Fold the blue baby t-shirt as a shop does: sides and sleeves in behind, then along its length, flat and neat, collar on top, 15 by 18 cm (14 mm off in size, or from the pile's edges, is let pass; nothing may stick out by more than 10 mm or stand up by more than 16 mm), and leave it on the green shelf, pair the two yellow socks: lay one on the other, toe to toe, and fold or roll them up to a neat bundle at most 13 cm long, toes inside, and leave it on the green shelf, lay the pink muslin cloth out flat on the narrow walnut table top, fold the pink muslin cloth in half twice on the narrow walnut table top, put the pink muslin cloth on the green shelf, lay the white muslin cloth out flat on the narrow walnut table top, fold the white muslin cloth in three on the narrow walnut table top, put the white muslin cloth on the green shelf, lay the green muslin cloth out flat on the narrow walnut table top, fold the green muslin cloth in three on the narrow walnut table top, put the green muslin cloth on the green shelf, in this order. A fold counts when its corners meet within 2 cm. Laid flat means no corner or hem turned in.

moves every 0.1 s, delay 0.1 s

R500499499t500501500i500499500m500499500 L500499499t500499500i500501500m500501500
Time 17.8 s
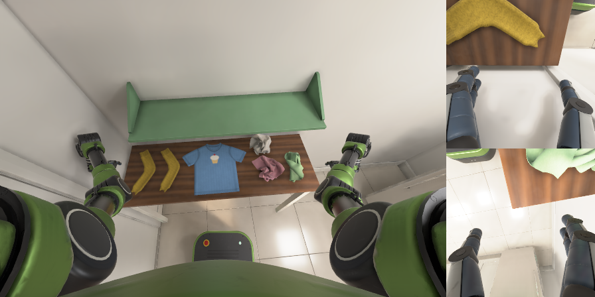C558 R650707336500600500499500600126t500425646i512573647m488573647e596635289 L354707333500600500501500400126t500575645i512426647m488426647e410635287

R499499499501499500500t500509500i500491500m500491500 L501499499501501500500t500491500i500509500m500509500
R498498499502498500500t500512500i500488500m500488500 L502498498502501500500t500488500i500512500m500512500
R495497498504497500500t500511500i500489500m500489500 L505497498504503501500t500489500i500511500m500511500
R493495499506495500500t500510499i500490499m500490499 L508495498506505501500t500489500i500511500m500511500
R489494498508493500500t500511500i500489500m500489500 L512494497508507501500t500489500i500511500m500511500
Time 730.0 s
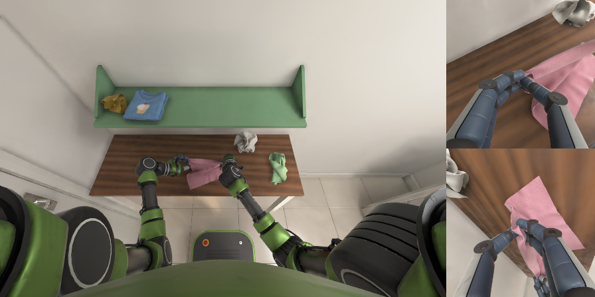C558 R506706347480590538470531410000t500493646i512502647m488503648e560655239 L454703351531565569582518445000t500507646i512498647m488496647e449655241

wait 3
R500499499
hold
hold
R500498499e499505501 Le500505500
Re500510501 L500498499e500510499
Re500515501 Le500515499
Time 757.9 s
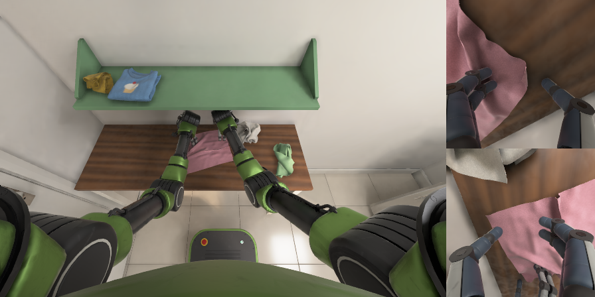C558 R499689393500600500500500400059t500461645i512538646m488538646e534638296 L449698392498600501430498571076t500544645i512447646m488455646e451643292

L497500502i500509501m500505501
L497500503
L497500502i500504500
L497500502i500503500
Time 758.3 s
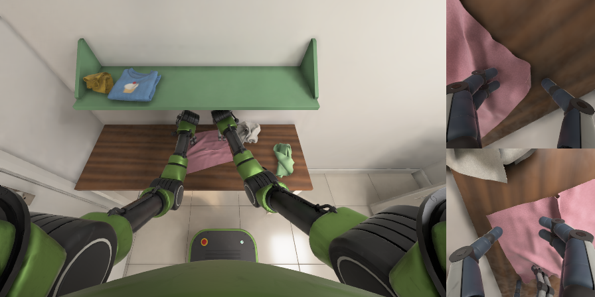C558 R499689393500600500500500400059t500461645i512538646m488538646e534638296 L448698393499600501430498571069t500544645i512456647m488458647e451642293

L497501502
L497501502i500500501
Li500499500m500502500
hold
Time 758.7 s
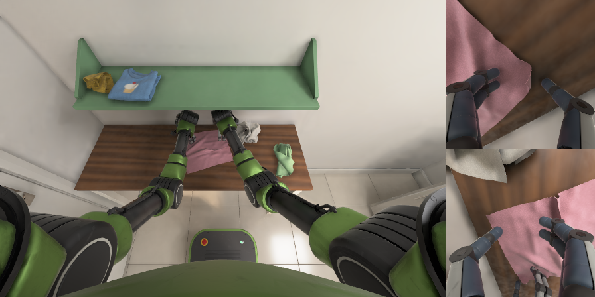C558 R499689393500600500500500400059t500461645i512538646m488538646e534638296 L447698394499600501430498571069t500544645i512458647m488458647e451642294

hold
hold
L499499500500499500500t500492500i500508500m500508500
L499497500500498500500t500497500i500502500m500502500
L497495500500496499500t500490499i500508499m500508499
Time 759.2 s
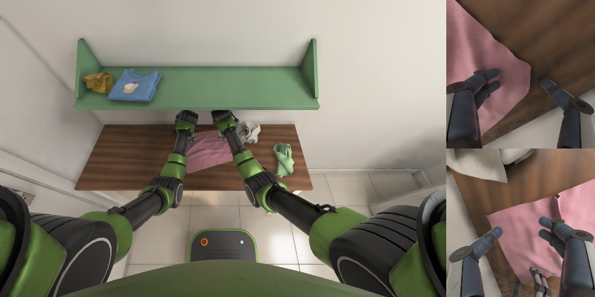C558 R499689393500600500500500400059t500461645i512538646m488538646e534638296 L447698394499600501429499570061t500539645i512461647m488462647e451642295

L496493500499495499500t500495500i500505500m500505500
L494494501t500495500m500505500
L491496502t500497501i500505501m500504501
L489498506t500494500i500504500m500504500
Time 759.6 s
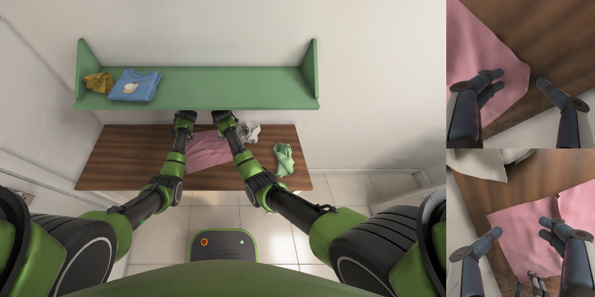C558 R499689393500600500500500400059t500461645i512538646m488538646e534638296 L445697394500600500426500567051t500534645i512466647m488467647e450641296

L486498509t500486497i500511498m500511498
L486499512t500497499i500503499m500503499
L485499513t500503500i500499500m500498500
L484499514t500507502i500496501m500495501
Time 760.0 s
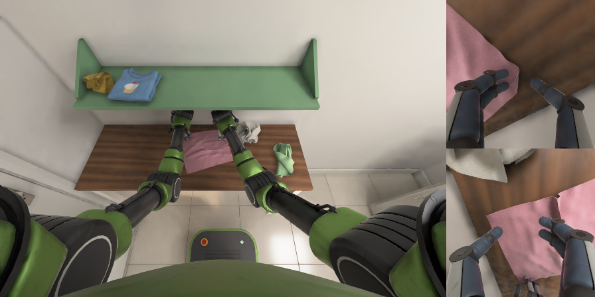C558 R499689393500600500500500400059t500461645i512538646m488538646e534638296 L441697398500600500426500567038t500528644i512472646m488473646e449639299

L484499513
L484500512
L485500511
L486498510
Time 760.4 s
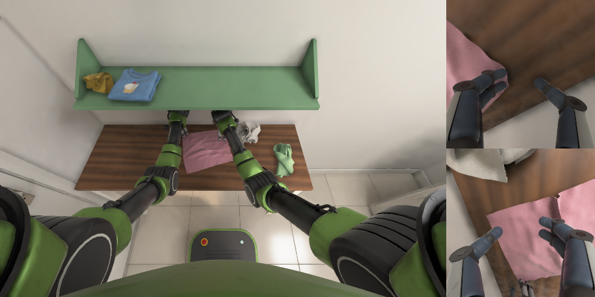C558 R499689393500600500500500400059t500461645i512538646m488538646e534638296 L435697402500600500426500567046t500532646i512469646m488469647e447636303

L488494509
L491490507
L494486504
L499484500
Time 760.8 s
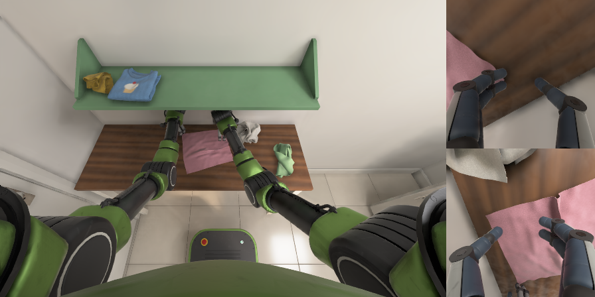C558 R499689393500600500500500400059t500461645i512538646m488538646e534638296 L432694405500600500426500567046t500532646i512469646m488469647e445634306

L503484496
L507486493
L510488492
L511490491
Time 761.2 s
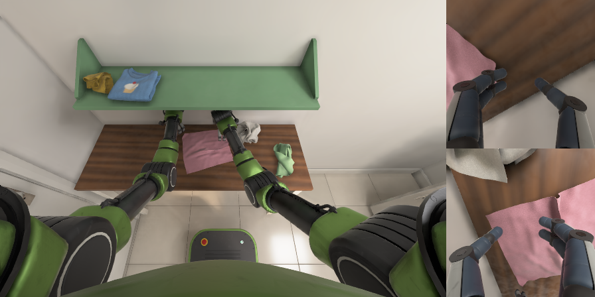C558 R499689393500600500500500400059t500461645i512538646m488538646e534638296 L434690404500600500426500567046t500532646i512469646m488469647e446635305

L511492491
L510494491
L508495493
hold
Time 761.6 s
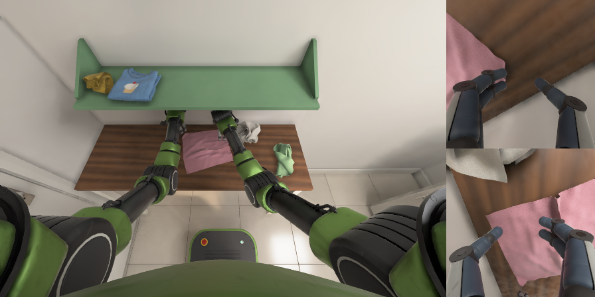C558 R499689393500600500500500400059t500461645i512538646m488538646e534638296 L437688401500600500426500567046t500532646i512469646m488469647e447637302

hold
L501499498
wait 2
L502499498
L504499498
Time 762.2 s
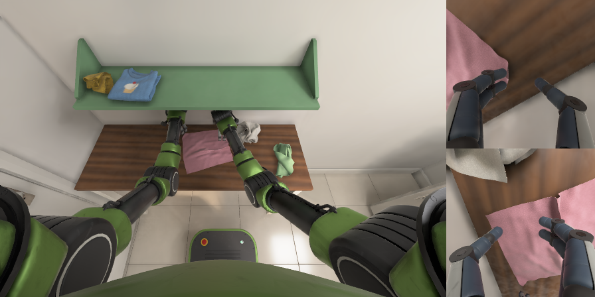C558 R499689393500600500500500400059t500461645i512538646m488538646e534638296 L437688401500600500426500567046t500532646i512469646m488469647e447637302

L508500496500501499500
L511501495499502499500
L514502494499503498500
L515504494498503498500
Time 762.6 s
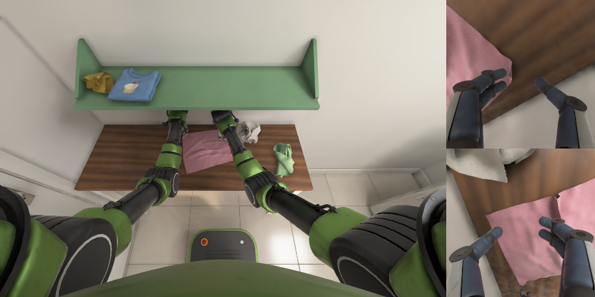C558 R499689393500600500500500400059t500461645i512538646m488538646e534638296 L440689400501600499427501568046t500532646i512469646m488469647e448637301

L513506495498503498500
L509510497
L505514498499502499500
L502518499
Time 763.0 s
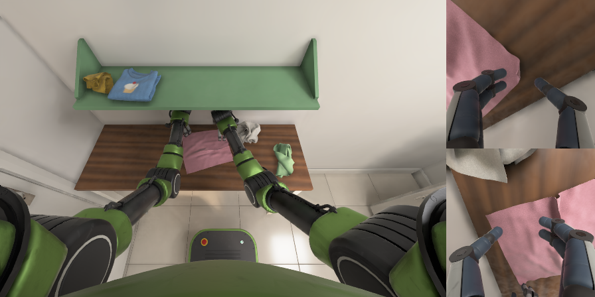C558 R499689393500600500500500400059t500461645i512538646m488538646e534638296 L443692399502600497429504570046t500532646i512469646m488469647e449638301

L499515501
L495511504
L490505509
L486503513
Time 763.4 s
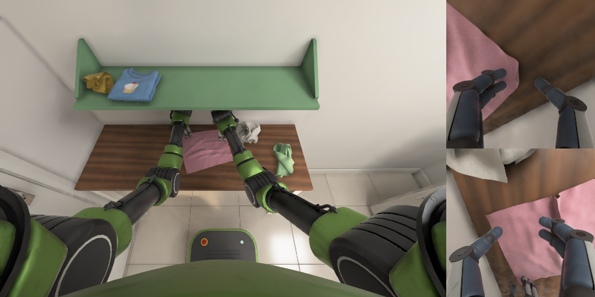C558 R499689393500600500500500400059t500461645i512538646m488538646e534638296 L442696400503600497429504571046t500532646i512469646m488469647e448637302

L486503514
L487503513
L489503509
L492503507
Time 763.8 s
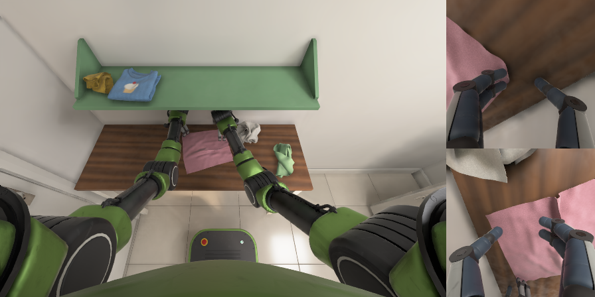C558 R499689393500600500500500400059t500461645i512538646m488538646e534638296 L437697405503600497429504571046t500532646i512469646m488469647e447633307

L495504504
L497503502
Lt500501500
hold
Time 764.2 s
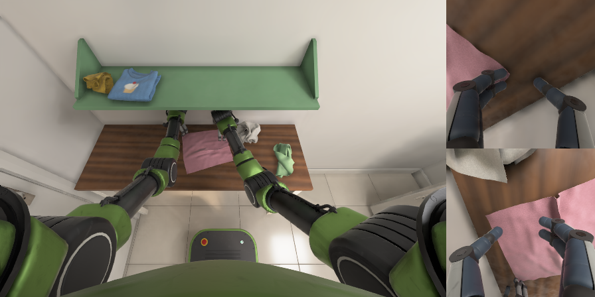C558 R499688393500600500500500400059t500461645i512538646m488538646e534638296 L436698406503600497429504571044t500530645i512469646m488469647e446632309

L500502499t500503500
hold
Lt500504501
Lt500505501
hold
Lt500506501
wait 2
Lt500505501
hold
Lt500505501
hold
Lt500505502
hold
L500502498500500500500
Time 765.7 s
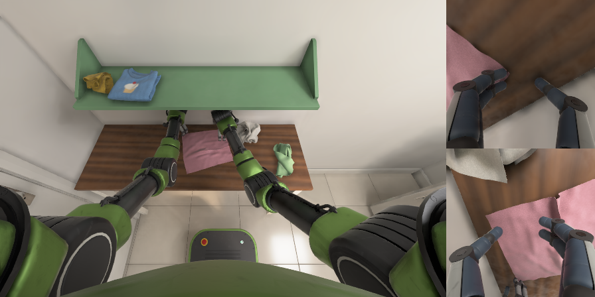C558 R499688393500600500500500400059t500461645i512538646m488538646e533638296 L436698406503600498429503571046t500532646i512469646m488469647e446632309

L500502498501500501500
L500501498503500503500
L500500498504500504500
L501500498504500504500t500504500
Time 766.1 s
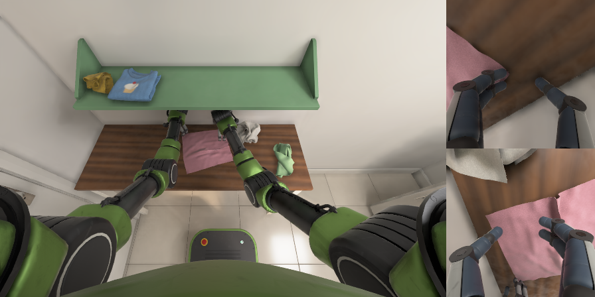C558 R499689393500600500500500400059t500461645i512538646m488538646e533638296 L436698406500600501429500571048t500534647i512469646m488469647e447633307

L501499498
Lt500498499
Lt500496499
Lt500496499
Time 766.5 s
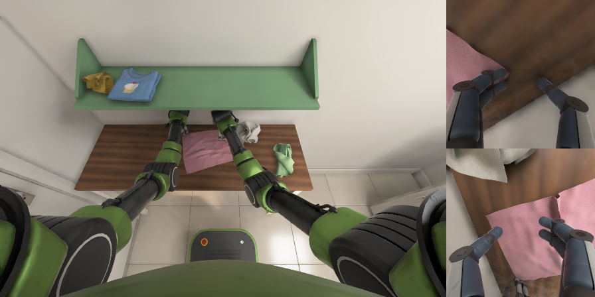C558 R499689393500600500500500400059t500461645i512538646m488538646e534638296 L436698406498600503429497571048t500534646i512469646m488469647e447634306

hold
Lm500499500
hold
hold
Li500499501
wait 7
L500499499
L500497499
L500494499
L499491500i500499500
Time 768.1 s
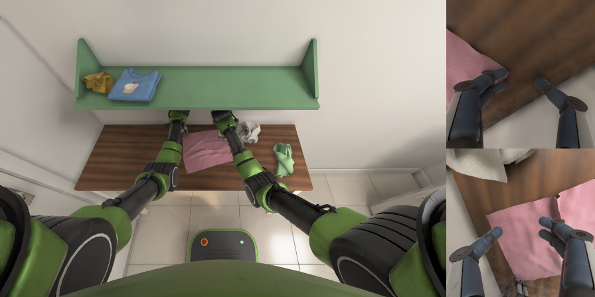C558 R499689393500600500500500400059t500461645i512538646m488538646e534638296 L436698406498600503429497571047t500533645i512469647m488469647e447634305

L500487500
L500485499i500500499
L501483498
L502483497
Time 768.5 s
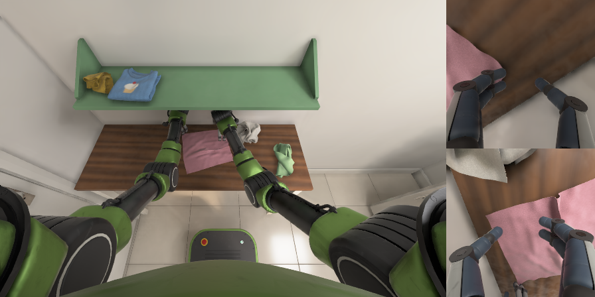C558 R499689393500600500500500400059t500461645i512538646m488538646e534638296 L436693406498600503429496571047t500533645i512469646m488469647e447635305

L503485496
L504487496
L503490496
L503493497500500501500
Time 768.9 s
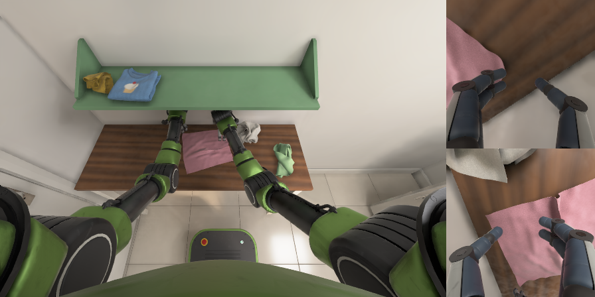C558 R499689393500600500500500400059t500461645i512538646m488538646e534638296 L437689405498600503429496571047t500533645i512469646m488469647e448635304

hold
hold
hold
L501498497t500496500i500504500m500504500
L502498496t500488500i500511500m500512500
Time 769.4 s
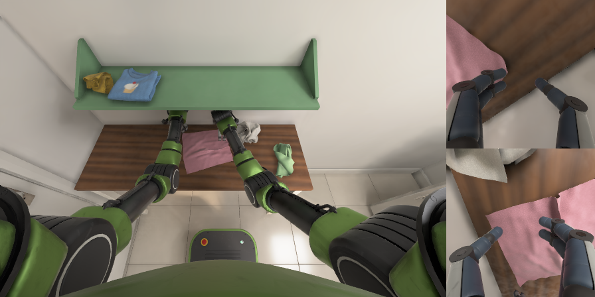C558 R499689393500600500500500400059t500461645i512538646m488538646e534638296 L437689405497600503429496571047t500533645i512469646m488469647e448635304

L504499494t500488500i500511500
L506499492500499499500t500498500i500501500m500502500
L509499490t500491497i500507498m500507498
L510499487t500499500i500501500m500501500
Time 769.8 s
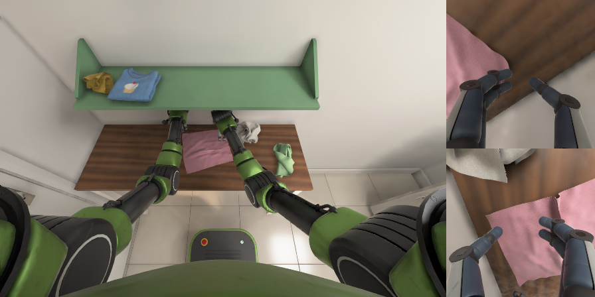C558 R499689393500600500500500400059t500461645i512538646m488538646e534638296 L438688403497600503429496570030t500524646i512477646m488477647e448637302

L512500486500499500500t500490497i500507498m500508498
L512500485499498500500t500486495i500511497m500512497
L512500486t500501501i500499501m500500501
L510501486499498500500t500497500i500503500m500503500
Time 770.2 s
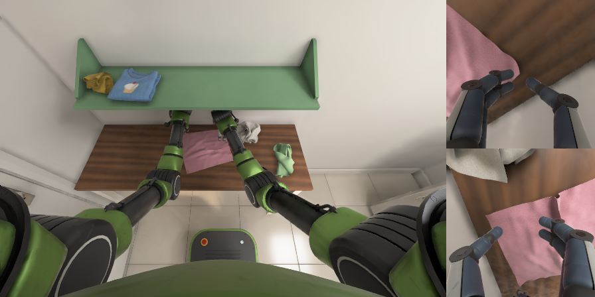C558 R499689393500600500500500400059t500461645i512538646m488538646e534638296 L442688399498600503428497569009t500512642i512485644m488486644e450639299

L509501488t500509504i500496503m500494502
L509501490500498499500t500505502
L508501491
L507502492500498499500
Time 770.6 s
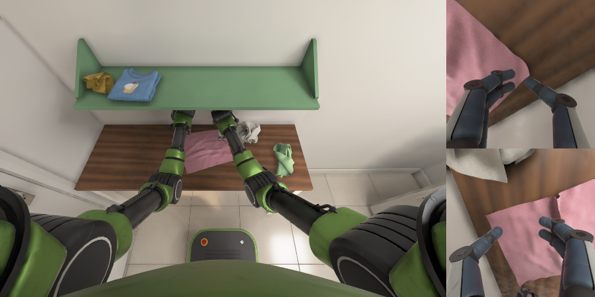C558 R499689393500600500500500400059t500461645i512538646m488538646e534638296 L445689396498600502427497568019t500518645i512482647m488482646e450641296

L506505493
L504510494
L502513497
L500514499
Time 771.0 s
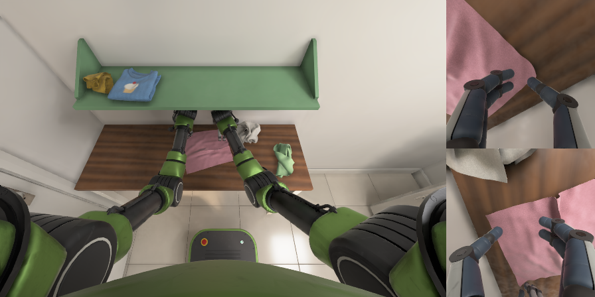C558 R499689393500600500500500400059t500461645i512538646m488538646e534638296 L446692394499600502426498567021t500520646i512481647m488481646e451642295

L496513502
L493511505
L491509506
L491507507500500500500
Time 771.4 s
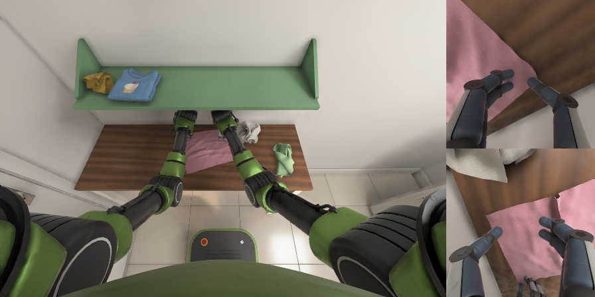C558 R499689393500600500500500400059t500461645i512538646m488538646e534638296 L445696395499600502426498567021t500520646i512481647m488481646e450641296

L493505506
L495505504
L497504502
L498503500
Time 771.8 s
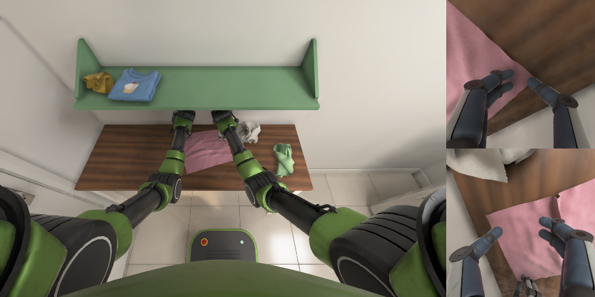C558 R499689393500600500500500400059t500461645i512538646m488538646e534638296 L443698397499600501426498567021t500520646i512481647m488481646e450640298

hold
L500501499
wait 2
L501500499499500499500t500495500i500505500m500504500
L501500498
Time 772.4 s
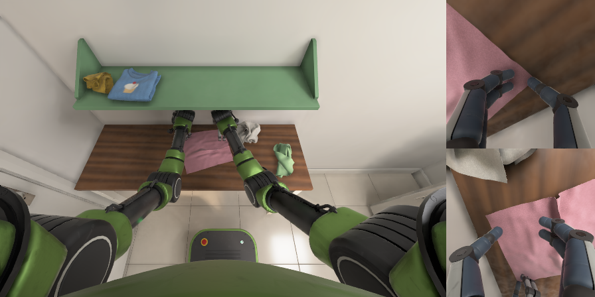C558 R499689393500600500500500400059t500461645i512538646m488538646e534638296 L442698397499600501426498567021t500520646i512482647m488481646e449640298

L502500497499500499500t500495500i500505500m500504500
L503499496t500495500i500505500m500504500
L504499496t500495500i500505500m500504500
L504499496t500495500i500505500m500504500
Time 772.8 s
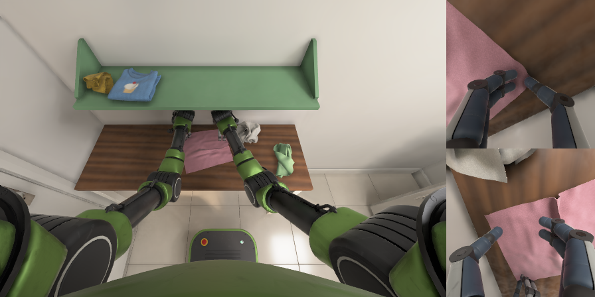C558 R499689393500600500500500400059t500461645i512538646m488538646e534638296 L443698397500600500426500567010t500514646i512488646m488486646e450640298

L504500496t500495500i500505500m500504500
L504500496t500495500i500505500m500504500
L504500495t500495500i500505500m500504500
L504500495t500495500i500505500m500505500
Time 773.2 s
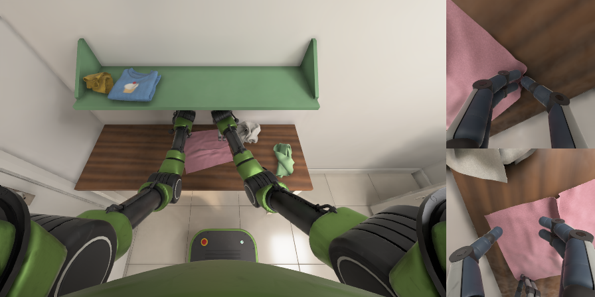C558 R499689393500600500500500400059t500461645i512538646m488538646e534638296 L444698396500600500426500567000t500508646i512493647m488490646e450640297

Lt500494500i500505500m500505500
Li500505500m500505500
Lm500506500
Lm500507499
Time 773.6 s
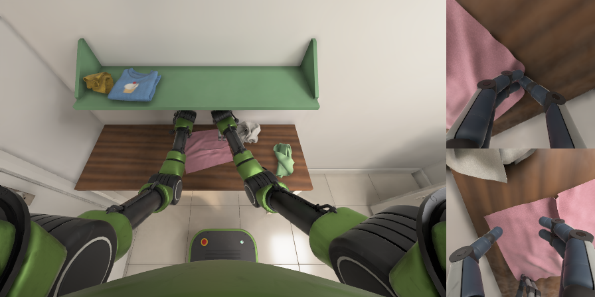C558 R499689393500600500500500400059t500461645i512538646m488538646e534638296 L445698395500600501426500567000t500506647i512496648m488494648e450641297

Lt500491496i500506497m500506497
Lt500482491i500513494m500512494
Lt500474485i500519490m500518490
Lt500473484i500520489m500521489
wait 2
Lt500476485
L500501499t500478486i500517490m500519490
L499500500t500492493i500504495m500507494
L498500501t500511498i500486500m500491498
L497500502t500518500i500480501m500485499
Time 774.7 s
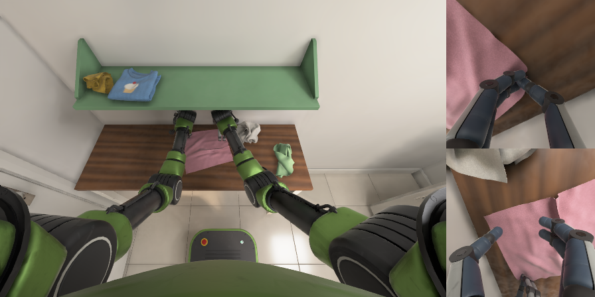C558 R499689393500600500500500400059t500461645i512538646m488538646e534638296 L445698395500600500426500567000t500503645i512498646m488493647e450640297

L496499502t500521502i500482501m500484501
L496498502i500487500
L497499502t500507501i500491500
L497498502t500502500i500495500m500498500
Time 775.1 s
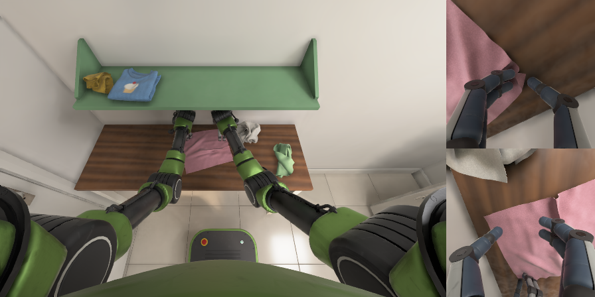C558 R499689393500600500500500400059t500461645i512538646m488538646e534638296 L444698396500600500426500567027t500523646i512480646m488479647e450640298

L497498502i500498500
L497498503
L497498503i500501500
L497498503
